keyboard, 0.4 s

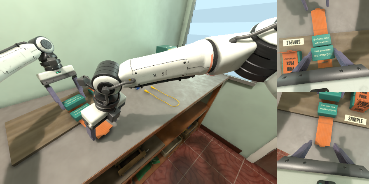R -137 343 252, -28 94 20, 58 0 81, 94. L -326 322 387, 22 96 -15, -58 1 -82, 92. Base. Camera 389, 0 56 83, 100 0 0

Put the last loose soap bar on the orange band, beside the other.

R> a1 f16 L> d3 f31 s1 x4
